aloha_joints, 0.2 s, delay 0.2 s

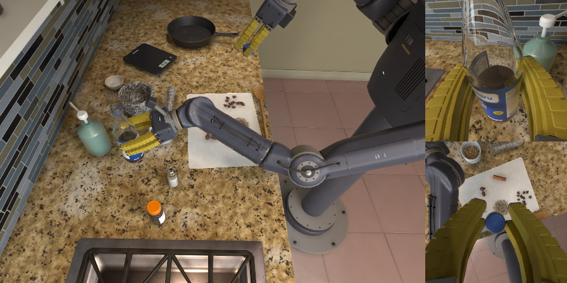R joints 119 14 -93 94 -130 124 -118, 604 -32 391, 39 -20 -90, -47 -89 0, 29. L joints 62 2 -44 54 147 60 41, 963 97 165, 95 15 -28, 16 -99 0, 62. Camera 758 575 788, -8 -59 -81, -100 9 4
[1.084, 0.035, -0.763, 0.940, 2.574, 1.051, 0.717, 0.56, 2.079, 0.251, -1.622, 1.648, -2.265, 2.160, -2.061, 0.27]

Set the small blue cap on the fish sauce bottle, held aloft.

[1.019, 0.143, -0.810, 1.351, 2.526, 1.401, 0.559, 0.47, 2.080, 0.248, -1.623, 1.646, -2.265, 2.160, -2.061, 0.24]
